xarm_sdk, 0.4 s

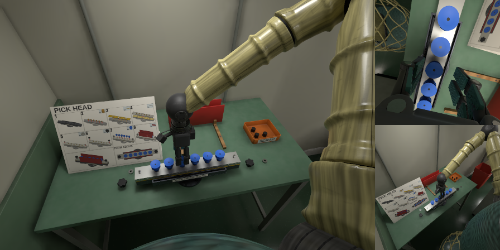R 538 -172 1000, 1 1 -100, 98 -22 0, 63. Base. Head -22 44. Camera 125 -33 1577, 67 -27 -69, -38 -93 0
arm.set_servo_cartesian([537.9, -171.8, 1000.4, 179.8, -0.7, 77.2])
arm.set_gripper_position(475)
base.move(0.0, 0.0, 0.0)
head.move(-22.0, 44.0)

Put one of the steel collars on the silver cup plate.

arm.set_servo_cartesian([580.2, -78.6, 1001.4, 179.9, -0.3, 71.3])
arm.set_gripper_position(400)
base.move(-0.1, 0.0, 0.0)
